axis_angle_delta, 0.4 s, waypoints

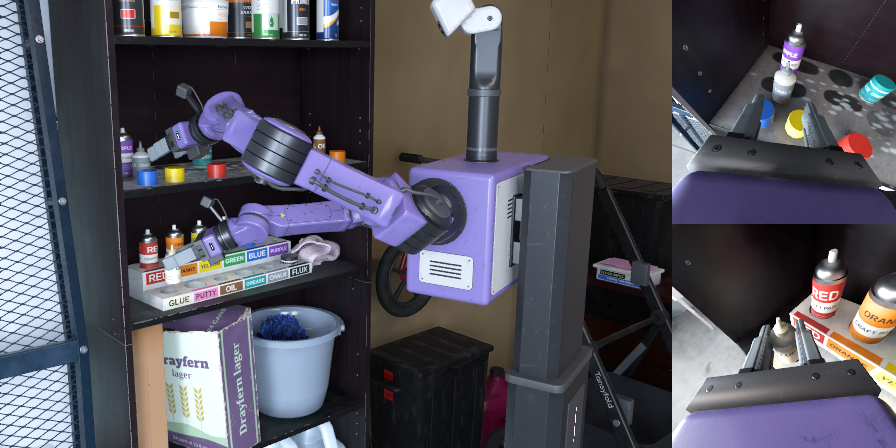R 696 221 968, 74 53 -41, 58 -81 0, 33. L 665 251 1221, 91 -8 -42, -9 -100 0, 55. Base. Camera -499 1412 1422, 52 -83 -22, -85 -53 0

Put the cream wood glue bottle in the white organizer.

right position: 1.2 0.3 -0.3; rotation: -0.18 0.20 0.96 1.3; gripper: 0.0
left position: 0.4 0.1 0.4; rotation: 0.51 0.00 0.86 0.4
